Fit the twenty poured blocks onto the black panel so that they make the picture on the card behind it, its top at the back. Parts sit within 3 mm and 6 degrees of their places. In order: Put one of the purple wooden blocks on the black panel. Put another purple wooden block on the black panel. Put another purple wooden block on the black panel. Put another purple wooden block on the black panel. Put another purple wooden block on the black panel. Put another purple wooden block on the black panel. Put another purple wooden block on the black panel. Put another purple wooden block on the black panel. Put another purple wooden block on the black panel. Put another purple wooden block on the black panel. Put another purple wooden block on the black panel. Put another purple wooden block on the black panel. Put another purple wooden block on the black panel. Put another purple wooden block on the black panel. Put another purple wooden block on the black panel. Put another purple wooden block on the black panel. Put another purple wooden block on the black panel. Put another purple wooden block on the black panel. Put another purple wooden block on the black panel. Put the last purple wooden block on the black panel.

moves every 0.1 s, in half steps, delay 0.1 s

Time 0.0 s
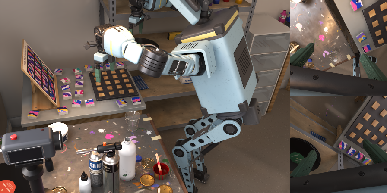C536 R498701677500600500455500411110e562658719 L464697554500600499545501589110e515644496

hold
B500500502
B501502509
B502504518
B503505527
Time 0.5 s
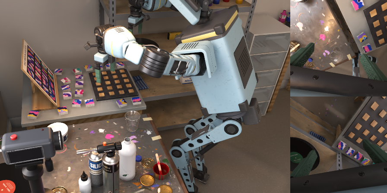C536 R496701674500600500457500410110e558658718 L465697550500600499543501590110e517644493

B504507536
B505508544
B506510552
B507511558
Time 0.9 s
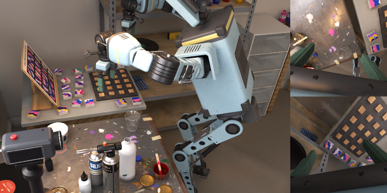C536 R484701656500600500469500405110e540658708 L470697529500600499531501595110e529644480

B508512565
B508513570
B508514574
B508515577
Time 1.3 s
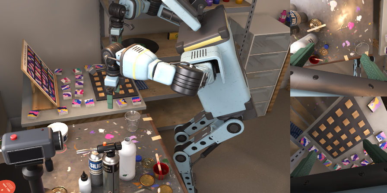C536 R471701630500600500486500401110e521658694 L480697502500600499514501599110e544644467

B509516580
B509516582
B509516583
B509516581
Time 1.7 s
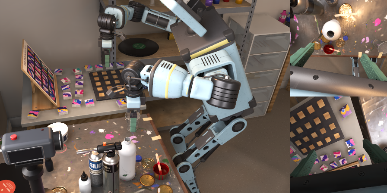C536 R463701591500600501511500401110e496658665 L502697469500600499489501599110e572644450

B508516580
B508515577
B508514574
B508513569
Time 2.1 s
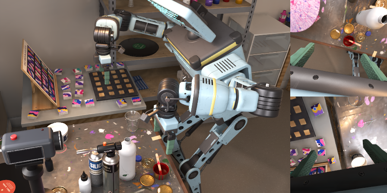C536 R464701552500600501534501406110e478658632 L530697443500600500466500594110e603644441

B507512564
B506511558
B506510551
B505508543
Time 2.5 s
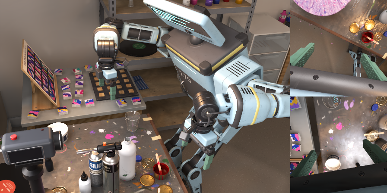C536 R472701519500600501553501415110e468658596 L559697426500600500448501585110e635644440

B504506535
B503505526
B502503517
B501502508
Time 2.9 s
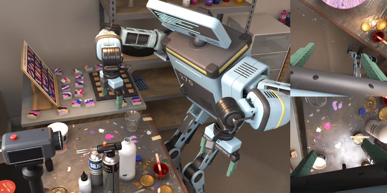C536 R476701507500600501559501419110e467658584 L571697422501600500441501581110e645644441

hold
hold
hold
hold
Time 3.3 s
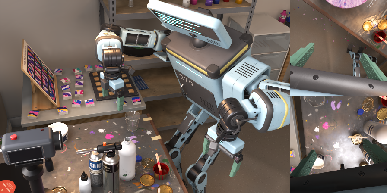C536 R477701506500600500560500420110e467658582 L572697421501600500440501580110e646644441

hold
R500504500e498508501 L500504500
R500518500e494544494 L500516500e497504503
R500534500502500499500e488576489 L500532500e495516504
R498542501e490586486 L498540501e497528503
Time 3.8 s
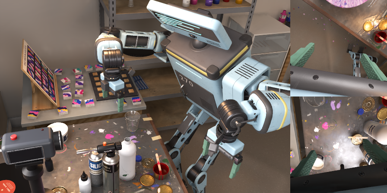C536 R477704506500600500560500420110e467662582 L572700421501600500440501580110e646644441

R498534501e493572490 L500534500500500500500e499528502
R500518500e496550493 L502518499e501516504
R502502499498500501500e499524496 L500502500e501502504
hold
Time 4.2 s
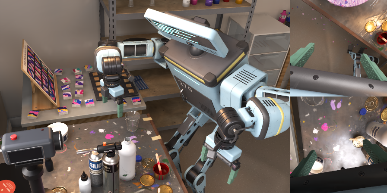C536 R477710506500600501560501420110e465677579 L572705421501600500440501580110e646650442

hold
L500502500500500500500
hold
R499502511500504500460 L499500509
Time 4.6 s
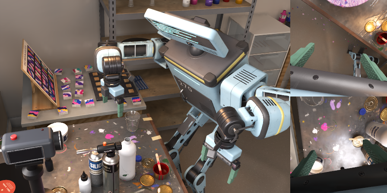C536 R477710506500600500560500420110e465678579 L572705421501600500440501580110e646649442

R497504530501510502460e488488535 L494496529
R494506561499518502460e479470567 L489494560
R490512597498528501500e473476602 L484496597
R489518621498536501500e473494623 L479500622501500502500
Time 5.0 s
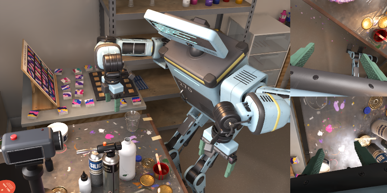C536 R476711515499600500551501414064e462675587 L571705430501600499440501580110e646649443

R487524627499540502500 L477508629
R487526627501540502500 L478516626
R489528627501540502500 L478522626
R489528629501540502500 L479524622
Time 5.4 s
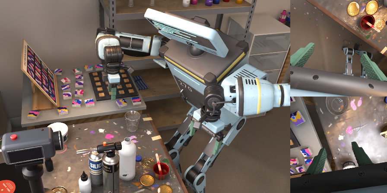C536 R473716543497600499524500403060e458676614 L566707457500600499440501580110e642640446

R487528629501538502500 L481522608
R487528627501538502500 L486520584504500501500
R487528627501540502500 L491516553e466486504
R489528627503540503500 L494510529e480500496
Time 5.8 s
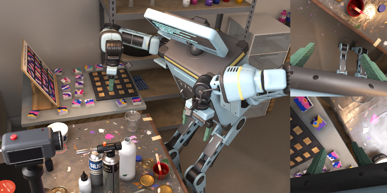C536 R470722570495600500495500400060e464681643 L562712478500600500440500580110e630630451

R489530627503538503500 Le491504497
R491532628501538502500 L499500502
R498530630501540502500
R504530629503538503500
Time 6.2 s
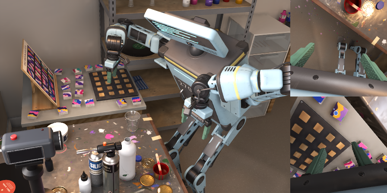C536 R468730601493600502463500407060e487685676 L562712480500600500440500580110e628630451

R506530628503538503500
R508530629502538501500e630502569
R508530629502538501500e630502554
R508532629503538503500e627498540
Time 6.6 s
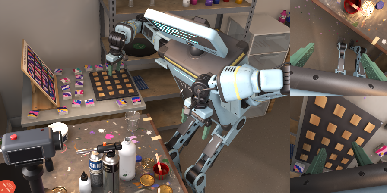C536 R469736625493600505441500419060e508685689 L562712480500600500440499580110e628630451

R510532629503538503500e621496528
R510532627502538501500e605498516
R508532627502538501500e590496508
R508534629504538501500e578498503
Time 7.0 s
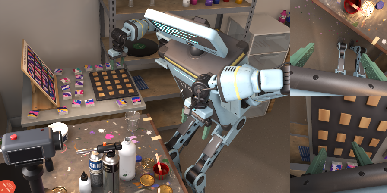C536 R471743653494599508421500439060e534684695 L562712480500600500440499580110e628630451

R510534629504538501500e567502500
R510532620502536501500e549504497
R508528606502532501500e535504498
R505522584504526501500e518504499
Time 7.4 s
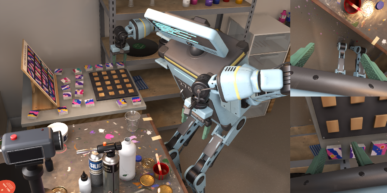C536 R473750680496599512407500463060e548685695 L562712480500600500440500580110e628630451

R503514551502516501500
R502508527
R501502510502502499500
hold
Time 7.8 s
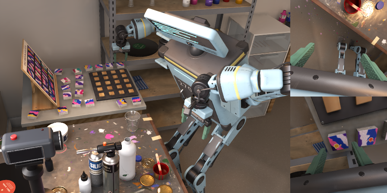C536 R473753690497599513404500473060e551685695 L562712480500600500440500580110e628630451

R498500499500500500500
hold
hold
R499518496
